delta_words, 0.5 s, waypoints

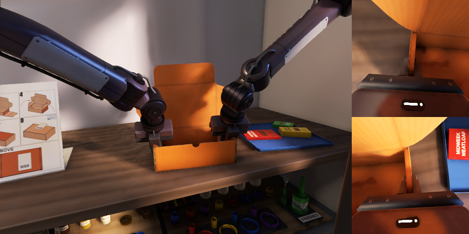R 152 268 621, -5 86 51, 100 0 10, 9. L -82 268 598, -6 86 51, 99 0 11, 10. Base. Camera 293, -1 26 97, 100 5 0

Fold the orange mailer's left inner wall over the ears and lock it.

R down 13 near 1 tipaway 1 open 11 L down 17 tipaway 1 open 10 B500500500
